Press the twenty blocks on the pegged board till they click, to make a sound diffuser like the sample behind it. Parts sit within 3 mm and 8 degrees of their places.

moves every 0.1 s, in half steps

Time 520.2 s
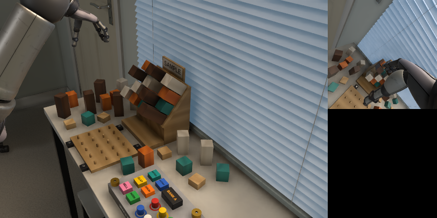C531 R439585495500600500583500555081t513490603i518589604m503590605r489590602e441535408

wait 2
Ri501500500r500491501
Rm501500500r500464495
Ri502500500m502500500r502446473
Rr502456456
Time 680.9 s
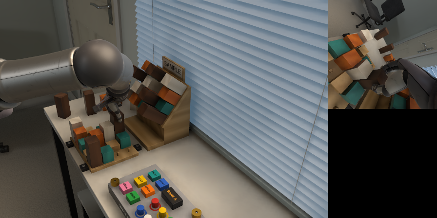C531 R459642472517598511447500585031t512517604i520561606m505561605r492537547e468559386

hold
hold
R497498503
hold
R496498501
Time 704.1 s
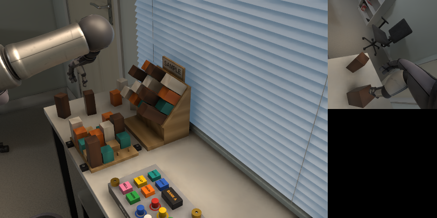C531 R415635521500600500419500559049t513508604i520570605m505570605r492533555e455563444

R411502459500476500500
R434512469500482500500
R454522478498488501500
R476522489
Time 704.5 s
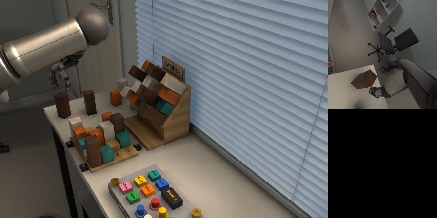C531 R402637515500600500413500549049t513508604i520570605m505570605r492533555e453560447

R488518494e502516506
R494510499
R497506500
hold
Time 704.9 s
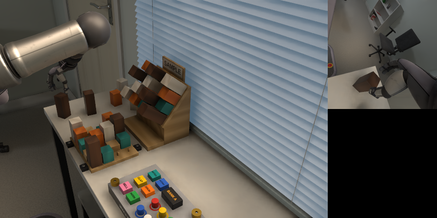C531 R401640514500600500412500548049t513508604i520570605m505570605r492533555e453562447

hold
hold
R498508501500498500500
R498518504
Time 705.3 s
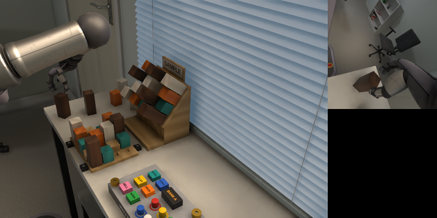C531 R401640514500600500412500548049t513508604i520570605m505570605r492533555e453563447

R498528504
R498532501
R499530498502500499500
R499526498t500505500i500496500m500496500
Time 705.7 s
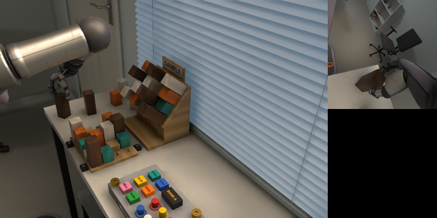C531 R400646514500600500412500547049t513509604i520570605m505570605r492533555e453566449

R498518501i500495500m500495500
R498512501t500505500i500495500m500495500
Rt500504500i500495500m500495500
Rt500504500i500495500m500495500
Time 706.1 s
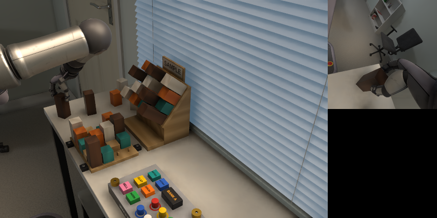C531 R400648515500600500412500547037t513514604i520564605m505564605r492533555e453567450

Rt500504500i500495500m500495500
Rt500504500i500494500m500495500
Rt500502500i500498500m500499500
R500498500t500509499i499496499m500497499r500500499
R499484498t501515497i499494498m500495498r500500497
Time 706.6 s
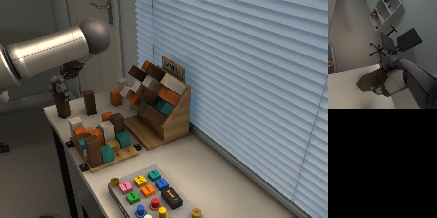C531 R400648515500600500412500547033t513515605i520561606m505561606r492533555e453567450

R502464496t501517496i499493498m500493497
R507440487500502500500t501517496i499491498m500492497
R518424475500506500500r500500498
R532418457500510500500r500500498
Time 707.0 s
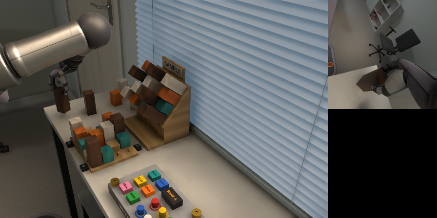C531 R402639513500600501413500548031t513517604i520561605m505561605r492534552e454561445

R545422438500514500500r500500498
R555434425500518500500
R561446416500520500500r500500498e514472373
R564458410498522501500
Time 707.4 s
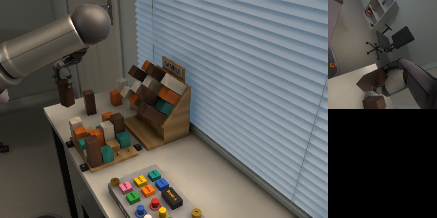C531 R412627500500600501418500557031t513517604i520560605m505561605r492534550e457553426

R567466408500522500500
R569474407499522498500r500501499
R569478407499522498500
R569482407497522500500
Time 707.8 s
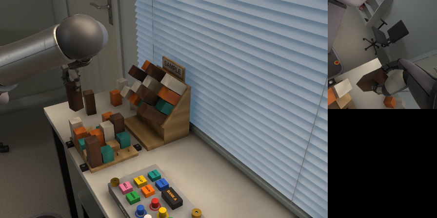C531 R425622483500600501427499568031t513517604i520560605m505561605r492534548e456553401

R570484408498522501500t502516496r500501499
R571486407500524500500
R570486408499522498500
R564486413499520498500
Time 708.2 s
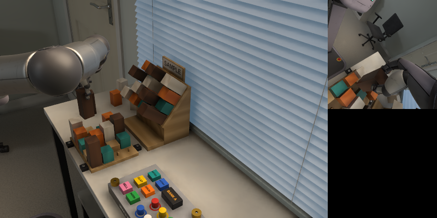C531 R438619466500600502438499578031t513517604i520560605m505561605r492535547e449561377

R557490424497518500500r499501499
R546494440497516500500
R536498456497512500500
R521504475
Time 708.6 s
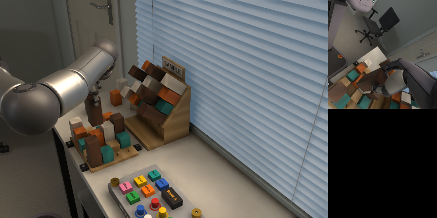C531 R446618455500600501445499584031t513517604i520560605m505560605r491536547e442573365

R510508490
hold
R501504502
R500502503
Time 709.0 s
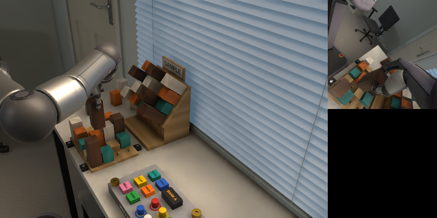C531 R448619453500600501447500585031t513517604i520560605m505560605r491536547e441574364

hold
hold
hold
R500504503
R500510503499502498500
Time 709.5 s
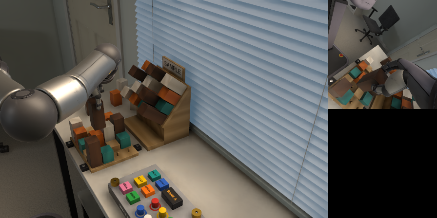C531 R448620453500600501447500585031t513517604i520560605m505560605r491536547e441574364

R500522503
R500536503
R500560503
R498578501
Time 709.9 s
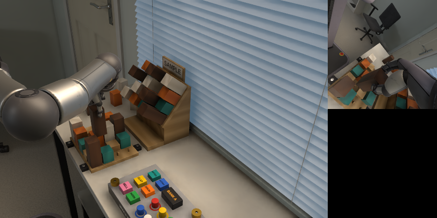C531 R448626453501600500447500585031t513517604i520560605m505561605r491536547e442574365

R498580501
R498568501
R498548501
R498534501
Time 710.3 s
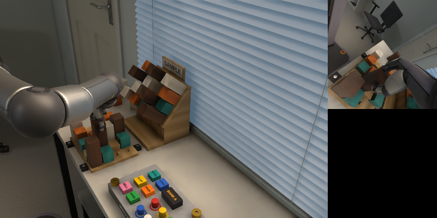C531 R448639453501600500447500585031t513517604i520560605m505560605r491536547e444574367

R498520501
R498512501
R498506501
R498506501
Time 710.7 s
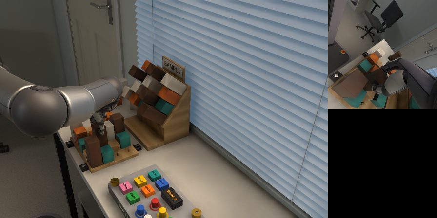C531 R448642453501600500447500585031t513517604i520560605m505560605r491536547e444574368

R500506503
R500506503e502506499
R498504501
hold
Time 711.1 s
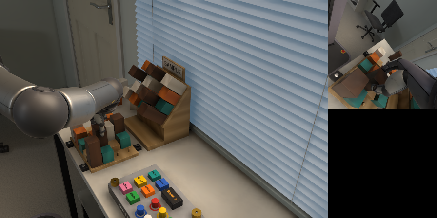C531 R448643453501600500447500585031t513517604i520560605m505560605r491536547e445574368

hold
hold
R498504501t501525493i499487497m499488497r500500501
R500510500t503535487i498481495m499483494
R500518500t503536486
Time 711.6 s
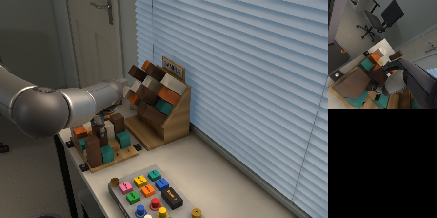C531 R448644453501600500447500585030t513517604i520560605m505560605r491536547e445575368

R498520501t504536485i498481494m499482493
R500520503r500500499
R498524501m500482493
hold
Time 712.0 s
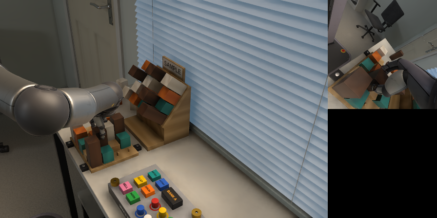C531 R448646454501600501447500585029t512517604i520559605m505559605r491536547e446574369

hold
R500506500
R500494500
R500492500
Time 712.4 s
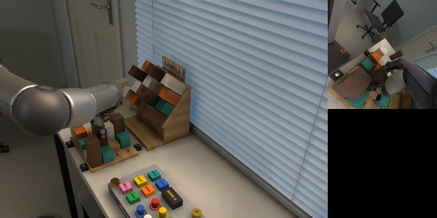C531 R448645454501600500447500585030t513517604i520559605m505559605r491536546e445574369

R500492500
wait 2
R498496501t502528491i498485496m499486495
R498498501t501510498i499495499m500495499
Rt500499500i500501500m500501500
R498496501t500498500i500502500m500502500
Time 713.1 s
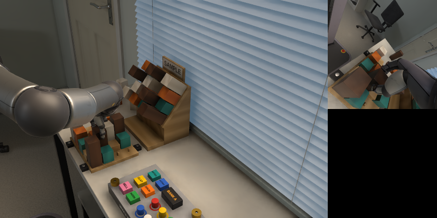C531 R448645453501600500447500585032t513516604i520560605m505560606r491536546e445574369

R500482500t500497500i500503500m500503500
R498462501t500497500i500504500m500504500
R498436507500502500500t500494500i500507500m500506500r500499504
R494420518500506500500t500497500i500505500r501498505
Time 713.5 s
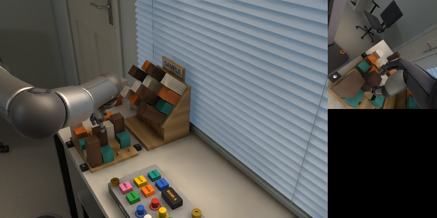C531 R448637454501600500448500585043t513511604i520567606m505566606r491535548e444574367

R487420544498516501500t500497500i500504500m500504500r501498506
R476434573498528501500r500499505
R471462595500536500500t500499500r500500504
R468488607500540500500
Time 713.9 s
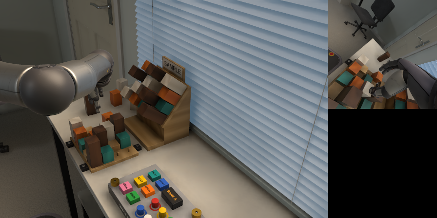C531 R444627467501600499464501593047t513509604i520569606m505569606r492534554e448566373

R474508611500542500500e545412620
R478516613501542502500e536414641
R485520612503542500500e525428646
R492520612503542500500e519456641
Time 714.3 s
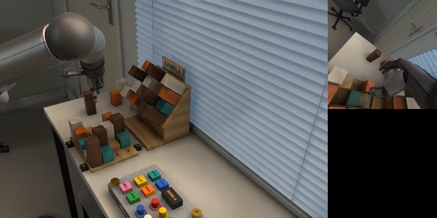C531 R441630487501600499489502599047t513509604i520569605m505569606r492534555e454550397

R500520612503542500500
R507518615503542500500
R514518614503542500500
R517518614503542500500
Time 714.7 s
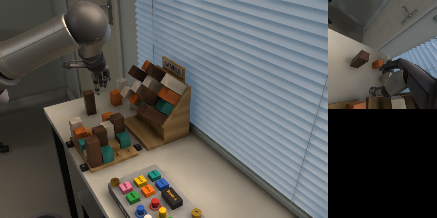C531 R442633507500600499515501599047t513509604i520569605m505569606r492534555e457550420

R523518615502544499500
R527520614502544499500
R529520613502544499500
R530520611502544499500
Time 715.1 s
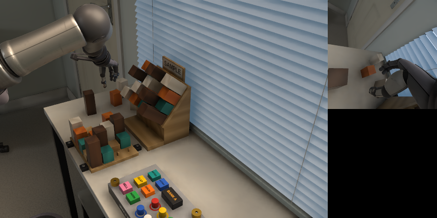C531 R446637527500600499541501591047t513509604i520569605m505569606r492534555e455556439

R530520611502542499500
R530520611502542499500
R529520603502540499500e454558593
R526520590502536499500
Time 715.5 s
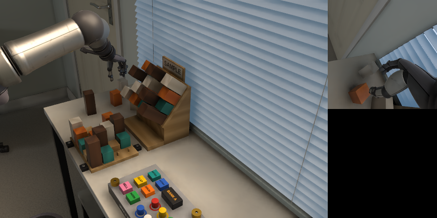C531 R451640547499600500562500578047t513509604i520569605m505569606r492534555e447564458

R519518569499528498500
R516516552499520498500
R509512531502512499500
R505512516502506499500
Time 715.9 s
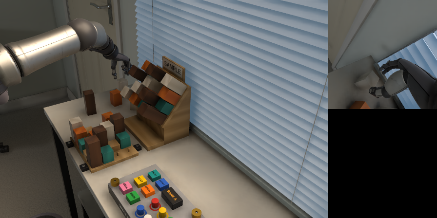C531 R454643556500600500571500570047t513509604i520569605m505569606r492534555e440572467

R504508505
R501504502
hold
R499500498
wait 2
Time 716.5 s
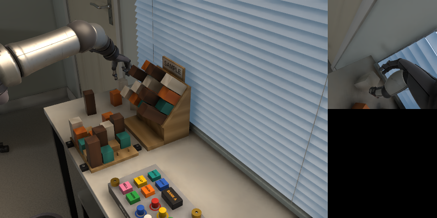C531 R454644556500600500571500570047t513509604i520569605m505569606r492534555e439573468

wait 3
R499498498
hold
hold
R497512500500502500500
R498526501500504500500
R497534503
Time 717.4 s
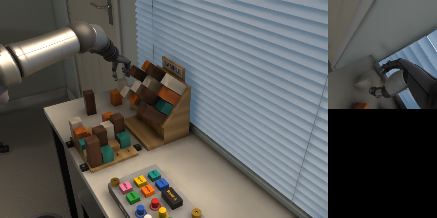C531 R454646556500600500572500569047t513509604i520569605m505569606r492534555e439574469

R498532501t500505500i500496500m500495500
R497524500t500506500i500495500
R499518498i500495500m500494500
Rt500504500i500495500m500494500
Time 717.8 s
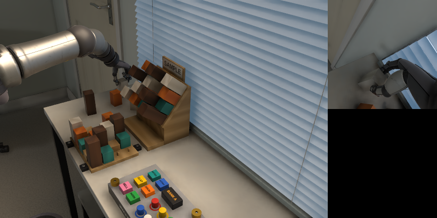C531 R454651556500600500572500569038t513514604i520565606m505564606r492534555e437578470

Rt500504500i500495500m500494500
Rt500504500i500494500m500497500
Rt500499500i500494500m500500499
Rt500504500i500498500m500497499
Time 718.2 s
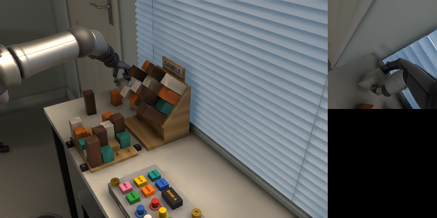C531 R454652556500600500572500569033t513515605i520561606m505561606r492534555e437578470

R497496500t501510498i499496499m500494498r500500499
R499482498t501517497i499494498m500492498r500500497
R497462497t501517496i499493498e509480492
R498434491500496500500t501517496i499492498m499491497e518458481
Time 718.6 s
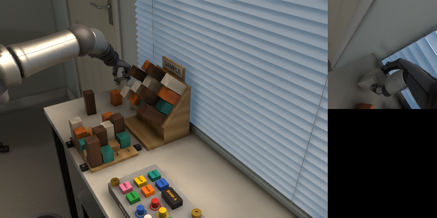C531 R454650556500600500572500569031t513516604i520560605m506560605r492534553e438576469

R493414482500492500500r500500498e525440467
R490400462500482500500r500500498e537422447
R482400443500474500500r500500498e543416429
R479414422500466500500e548422410
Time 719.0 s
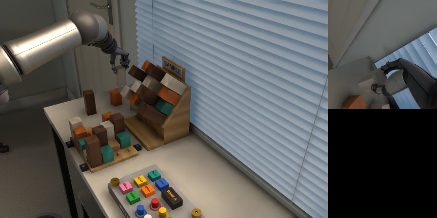C531 R453633550500600500566500575031t513516604i520560605m505560605r492534551e444564461

R473434412500460500500r500500498e546436401
R473456406500458500500e544454398
R472472404500456500500e540468399
R473484406500456500500r500501498e534480401
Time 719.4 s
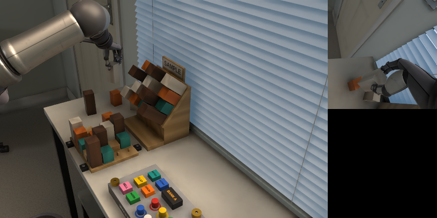C531 R449624536500600500548499588031t513516604i520560605m505560605r492534549e452554443

R473492406499456498500e528490403
R473498406497456500500
R473502406498456501500
R473504406498456501500
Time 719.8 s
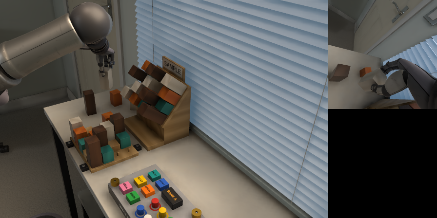C531 R444623517501600500519500598031t513516604i520560605m505560605r492535547e457552426

R473502406500456500500
R475502408500456500500
R477502408500458500500
R479502407498458501500
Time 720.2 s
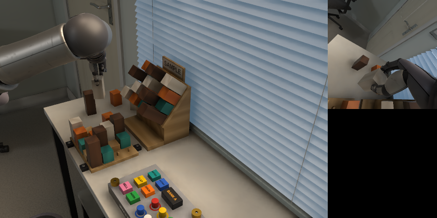C531 R440623500501600501492499600031t513516604i520560605m505560605r492535547e458554408

R480504408498458501500
R483502408500456500500
R487504408499456498500
R492502414499460498500
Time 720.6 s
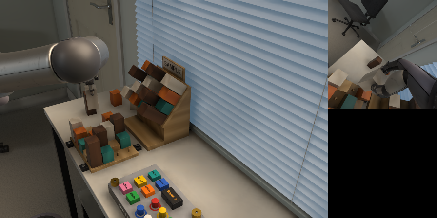C531 R438624483501600501466499594031t513516604i520560605m505560605r492535547e456561390

R497504423498464501500
R500506439498472501500
R501508456498478501500
R500510474
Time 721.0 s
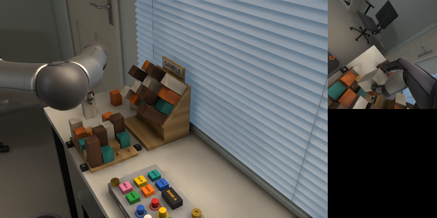C531 R438625471500600501449499586031t513516604i520560605m505560605r492535547e452568379

R500512490499494498500
hold
R498506501t500516497r500501500
hold
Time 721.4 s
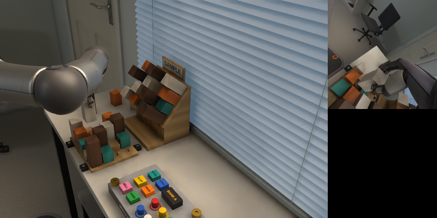C531 R438627469501600501447499585031t513516604i520560605m505560605r492535547e452568378

hold
hold
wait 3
R498500504
hold
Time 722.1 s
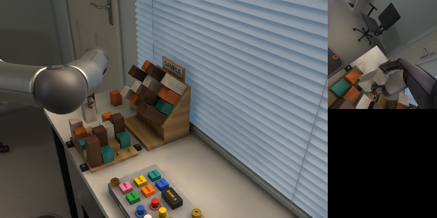C531 R438627469501600501447500585031t512516604i520560605m505560605r492536547e452568378

hold
hold
R500502503498502501500
R499508506
R499520506
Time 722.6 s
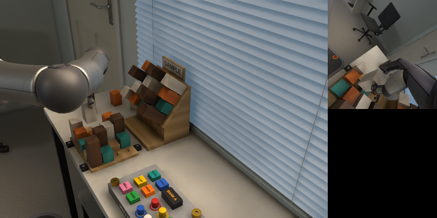C531 R438628470500600500447500585031t512516604i520560605m505560605r492536547e452568379

R498530504e506512508
R498546501e508518509
R498560501e510520512
R498562501
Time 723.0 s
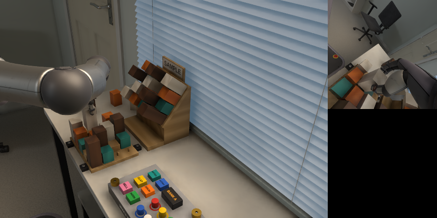C531 R438636470500600500447500585031t512516604i520560605m505560605r492536547e454571381

R498552501
R498538501
R498526501
R498516501
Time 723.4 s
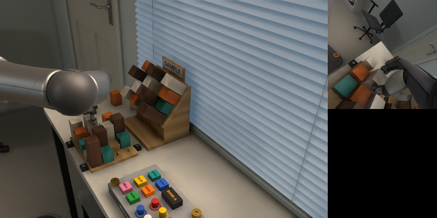C531 R438644470500600500447500585031t512516604i520560605m505560605r492536547e455573383

R500510500
R500508500
R498506501
R498506501
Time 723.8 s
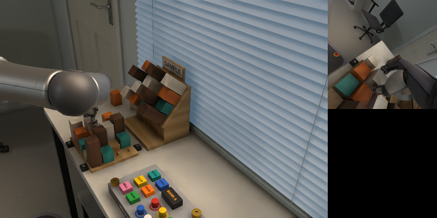C531 R438646470500600500447500585031t512516604i520560605m505560605r492536547e455573384

R498506501
hold
R498502501
hold
